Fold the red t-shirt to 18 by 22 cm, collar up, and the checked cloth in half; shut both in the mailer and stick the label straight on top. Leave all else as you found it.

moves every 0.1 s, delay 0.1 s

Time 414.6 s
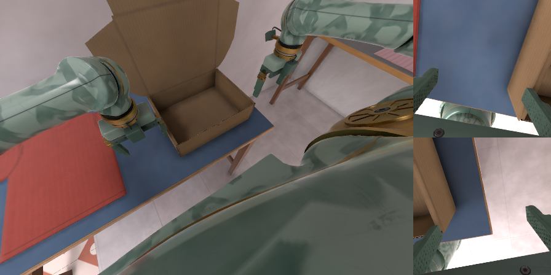C560 R559593356501600499584500555110e617531314 L457596301500600499584500554110e399547257 E467561

hold
E508498
E529494
E560488
E594481
E623475
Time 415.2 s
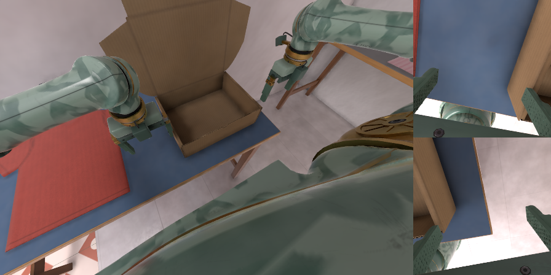C559 R570593350501600499588500547110e623532303 L463596305500600499589500546110e401547266 E472559

E644470
E654468
E652469
E640472
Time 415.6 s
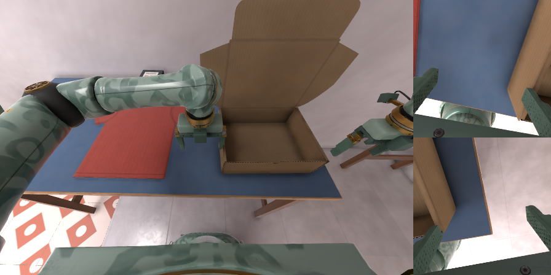C553 R619595296500600499600500493110e640533227 L505598313500600500600500493110e432549313 E504553

E617476
E584483
hold
hold
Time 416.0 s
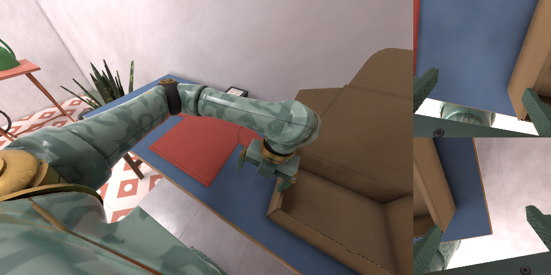C547 R634596227499600499583500444110e617535157 L544599300500600500582500443110e481550336 E535547

hold
hold
hold
hold
hold
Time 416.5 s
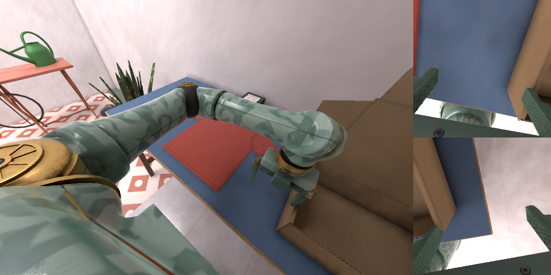C546 R633597217499600499578500438110e611535148 L549600296500600500578500437110e489551338 E539546

B500502499
B500509493
R499499500 B501521484
B503535474
B504547466
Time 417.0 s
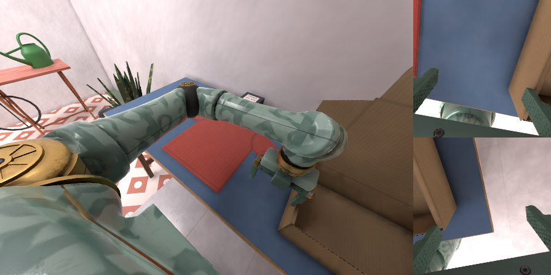C546 R633597217499600499578500438110e610535149 L549600296499600500578501437110e489551338 E539546

L498499501 B505556459
B505561455
B505565452
B506565452
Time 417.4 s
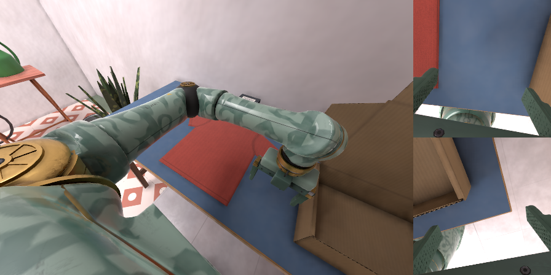C546 R633597217499600499578500438110e611535148 L549599296499600500578500437110e489550338 E539546

B505561455
B504554460
B503544467
B503532477
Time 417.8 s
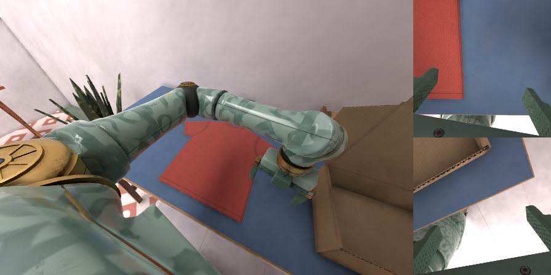C546 R633596216499600499578500438110e611535148 L549600296500600500578500437110e489550337 E539546

B501518487
hold
hold
hold
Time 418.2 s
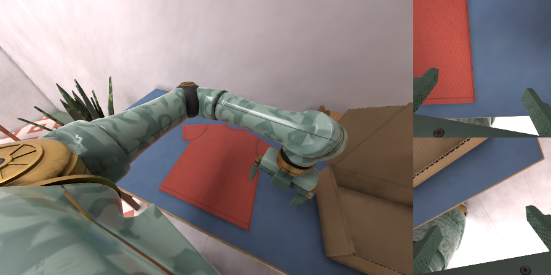C546 R633596216499600499578500438110e611535148 L549600296500600500578500437110e489551337 E539546

hold
hold
hold
hold
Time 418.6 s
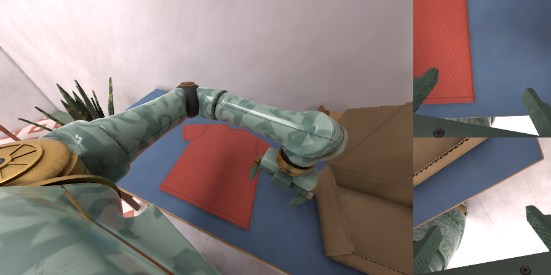C546 R633597216499600499578500438110e611535148 L549599296500600500578500437110e489550337 E539546

R493498504500499500497 L500500504500499500497
R485497508500499500492 L499500509500498500492
R478496513500498500500 L499499515500498500500
R473496517500498500493 L500499518500497500493
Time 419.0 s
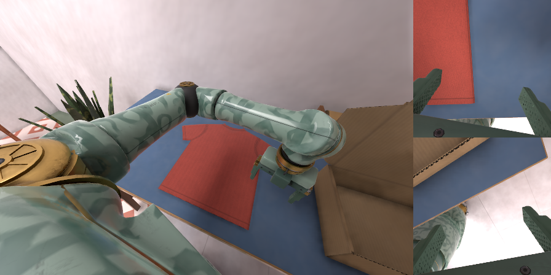C546 R631596218499600499579500438102e612536149 L549600297499600500578500438102e488551338 E539546

R468496520501497499500 L501500521500496500500
R465496522501497499493 L501500523500496499493
R464497523500497500500 L501500523501496499500
R464497523500497500494 L503500523501496500494
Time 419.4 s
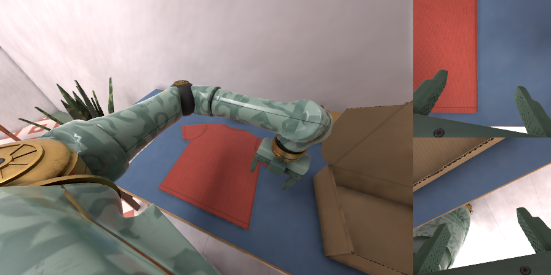C546 R618594226500600500581500441088e615545154 L549600306500600499582500442088e484551340 E539546

R464498523500496500500 L505500523500496500500
R464499523500497501492 L505499522500496500493e497504501
R464499524500497501500 L506500522500496500500
R464500524500497501492 L508500521500497500494
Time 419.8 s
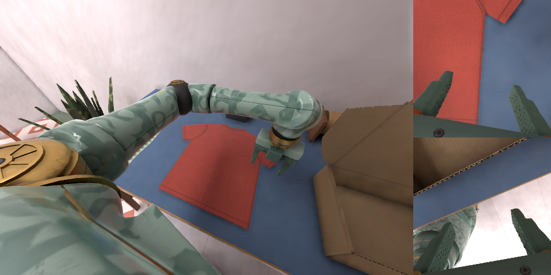C546 R603594236500600500584499445074e620556168 L551600316500600500585500447075e482551341 E539546

R465500525500497500500 L509501522501497499500
R464501525501497500492 L509501522501496499494
R464501526501497501500 L509502522500496500500
R465502526500497501491 L510503521500497500494
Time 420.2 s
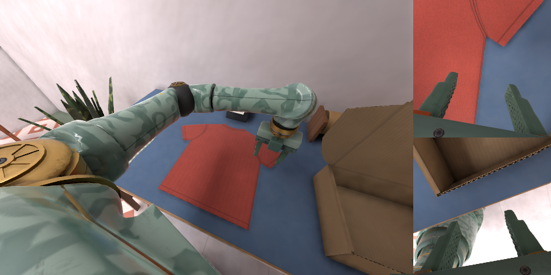C546 R588594246501600500586499449058e623559187 L555600325500600500587500451063e483552340 E539546

R465502525500497501500 L510504521501497500500
R465503525500497501492 L510504521501497499494
R465503525501498501500 L510504520500497499500
R465503525501498501500 L510504519500498499500
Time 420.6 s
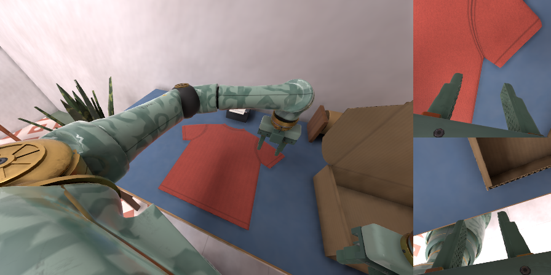C546 R573595257501600499588499453041e622560208 L559602334499600500590501456051e486552339 E539546

R465504525501497501500e483506544 L511505519501498500500
R465506524500497501497e479510541 L512505518501498500500
R465510524500497501500e477512538 L515505517501498499500
R466513525501497501500e475514535 L518505516
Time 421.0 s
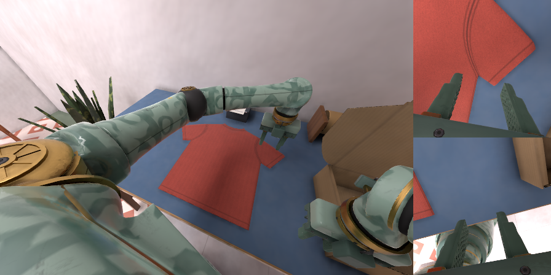C546 R559597267501600499590499456038e615561226 L563604342499600500591501458051e491553336 E539546

R466516524501497501500e473518531 L519507514500499499500
R466518523e471519527 L519508511500499500500
R467519521501499501500e471521522 L517510505501499499500
R469521518501499501497e471523517 L515512500
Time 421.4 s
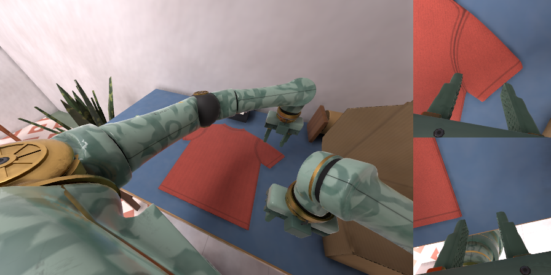C546 R545603277501600499592499460038e604567240 L570608348499600499592500460051e500553330 E539546

R473523515e473525511 L513515498
R478524513e476524506 L511516496
R483521509e480522502 L508515495
R488516506 L505512496
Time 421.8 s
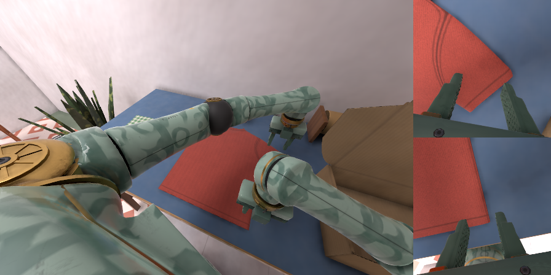C546 R534613284501600500592499461035e592576246 L576614348500600500592500460051e507554323 E539546

R494510503 L503506497
R498504501
hold
hold
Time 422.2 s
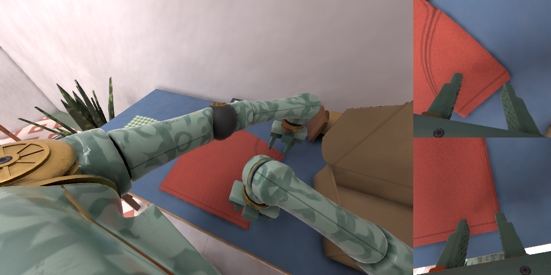C546 R530617285500600500592500461035e588580246 L577617347500600500592500460051e509556321 E539546

hold
L500500500
Re502495502
Re507485506
Re511476508
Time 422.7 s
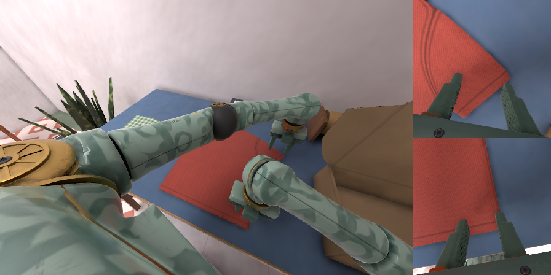C546 R530617285500600500592500461035e589580246 L577617347500600500592500460051e509556321 E539546

R499499500e511472509
Re509472508
hold
hold
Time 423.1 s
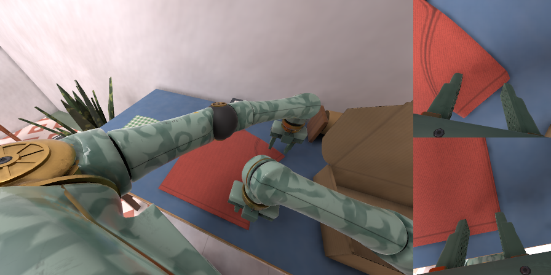C546 R530617286500600501592500461035e593569250 L577617347500600500592500460051e509556321 E539546

hold
hold
R499504499 L499504500
R499509499 L498509500
R499512500 L498512500
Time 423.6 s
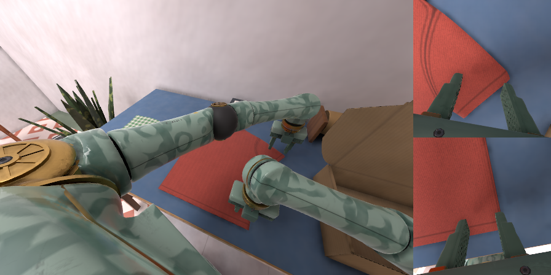C546 R530618286500600501592500461035e593569250 L577618347500600500592500460051e509556321 E539546

R499511501 L498511500
R498507500 L499506500
hold
hold
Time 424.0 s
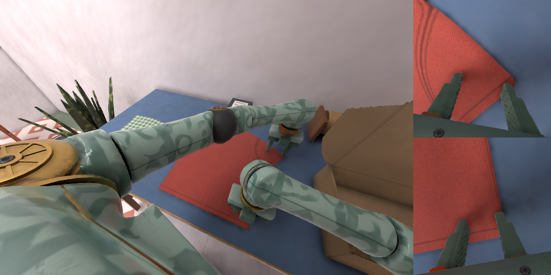C546 R530622286500600500592500461035e592572249 L576622347500600500592500460051e509558320 E539546

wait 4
R500499500
hold
hold
hold
L499500499
R499501500 L499501499
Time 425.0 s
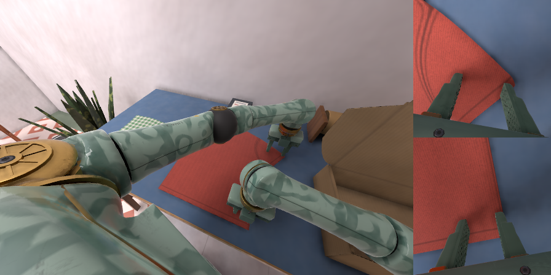C546 R530622286500600500592500461035e592572249 L577622347500600500592500460051e509558320 E539546

R499502500 L499502500
R499502499 L500503500
R500502499 L500503499
R500503499 L500503499
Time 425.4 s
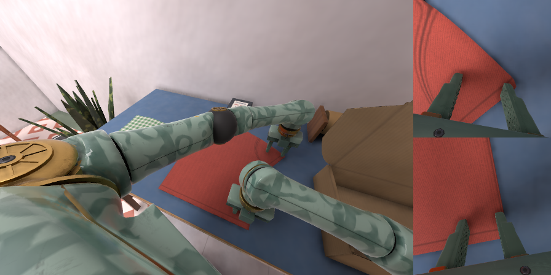C546 R530623286500600500592500461035e592572249 L576623347500600500592500460051e509558320 E539546

R500503500 L500502500
R500502500 L500503500
R500502500 L500503500
R500502499 L499503499
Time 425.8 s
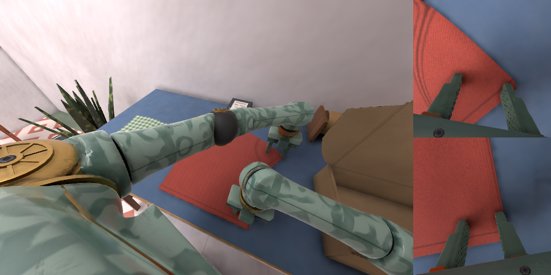C546 R530624286500600500592500461035e592573248 L576625347500600500592500460051e510559319 E539546

R499502499 L499502499500500500497
R499502500 L500503500
R500502500 L500503500
hold
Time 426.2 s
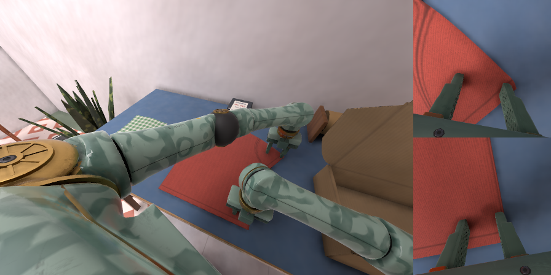C546 R530625286500600501592500461035e592574248 L577625347500600500592500460049e511559319 E539546

hold
hold
hold
R500502500
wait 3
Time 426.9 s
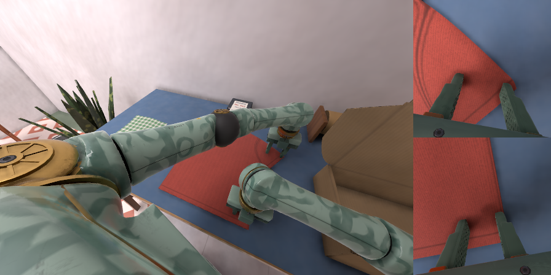C546 R530625286500600501592500461035e592574248 L576625347500600500592500460049e511559318 E539546

hold
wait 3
R500502500499500500496 L499503500500499500495
R499502500 L498503500
R498502501500500500495 L497503501499500500493
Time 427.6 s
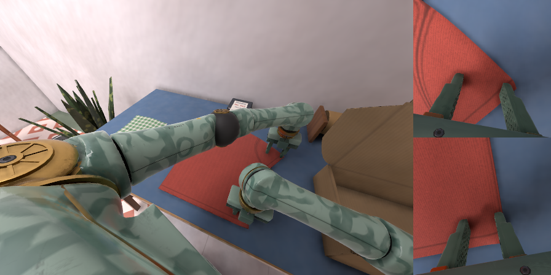C546 R530625286500600500592500461032e592574248 L576625347500600501592500461045e511559319 E539546

R498502501 L497503501
R498502501500500500495 L496503501500500500493
R497502501 L495503502
R497502501500500500496 L495503502500500500493
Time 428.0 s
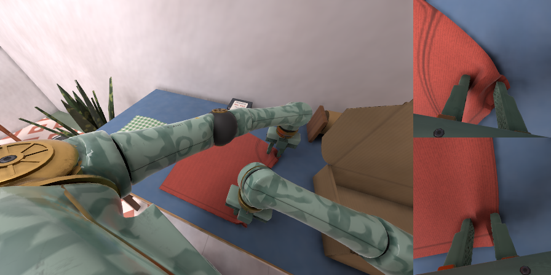C546 R529625286500600500592500461023e591574249 L575625348500600500592500461032e509559320 E539546

L495503502
R498502501500500500495 L496503501500500500494
R497503501 L495503502
R497502501500501500496 L495503502500500500493
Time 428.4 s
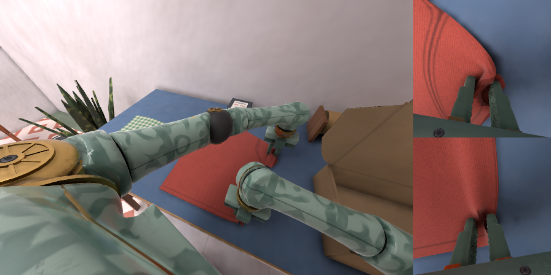C546 R528625287500600500592500461014e591574249 L574625348500600500592500461019e507560322 E539546

R497502501 L495502502
R498502501500500500497 L495503502500500501496
R497502501 L495503502
L495503502500500501495
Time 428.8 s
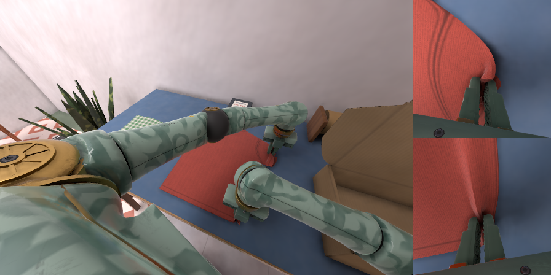C546 R527625287500600500592500460007e590574250 L573625349500600500592500461008e505561324 E539546

R497502501 L495503502
R497502501 L495503502
hold
hold
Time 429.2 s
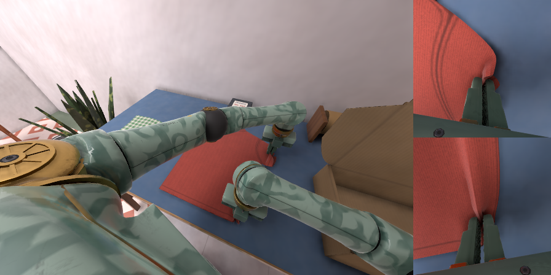C546 R527625287500600501592500461006e589574251 L572625349500600500592500460003e504561325 E539546

R499503500
hold
hold
R498501500499500500500 L497499502500500500500
R498499500 L496494502
